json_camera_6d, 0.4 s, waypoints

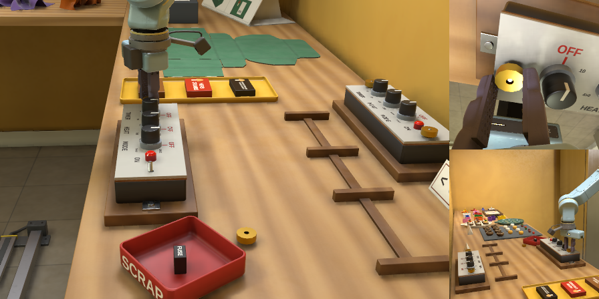R -126 -92 943, -2 90 43, 54 37 -75, 25. Camera 398, 3 -91 -42
{"arm": {"position": [-0.126, -0.092, 0.943], "rotation": [0.841, -0.221, 0.495, 0.541, 0.372, -0.754], "gripper": 0.025}}

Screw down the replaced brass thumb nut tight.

{"arm": {"position": [-0.119, -0.099, 0.944], "rotation": [0.431, -0.385, 0.816, 0.902, 0.201, -0.382], "gripper": 0.038}}
